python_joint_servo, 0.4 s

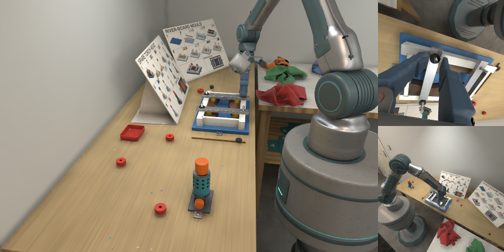R joints 62 34 105 7 49 -64, 286 -431 80, 0 17 -99, 4 98 17, 28. Torso joints 165. Base. Camera 355 831 598, 12 -87 -48, -99 -13 0
arm.servo_j([1.078, 0.594, 1.838, 0.114, 0.861, -1.115])
arm.gripper.move(0.028)
torso.move(0.165)
base.move(0.000, 0.000, 0.000)

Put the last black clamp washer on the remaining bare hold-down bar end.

arm.servo_j([1.044, 0.477, 1.911, 0.115, 0.901, -1.078])
arm.gripper.move(0.031)
